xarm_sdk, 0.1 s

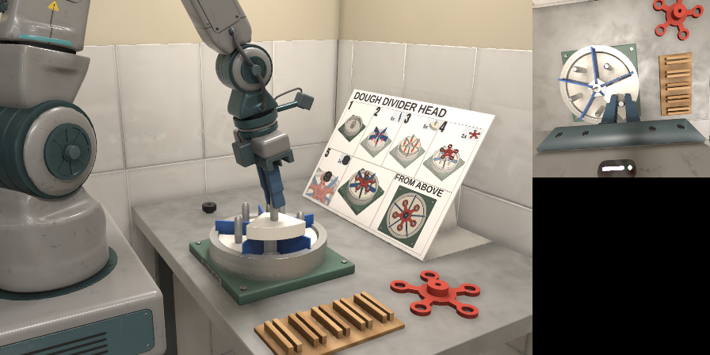R 417 49 970, 24 0 -97, -1 -100 0, 13. Base. Camera 23 -659 1257, 45 84 -30, 88 -47 0
arm.set_servo_cartesian([417.0, 49.1, 970.1, -180.0, -13.9, -0.7])
arm.set_gripper_position(99)
base.move(0.0, 0.0, 0.0)

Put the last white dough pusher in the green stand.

arm.set_servo_cartesian([418.0, 48.8, 968.0, -180.0, -13.9, -1.2])
arm.set_gripper_position(0)
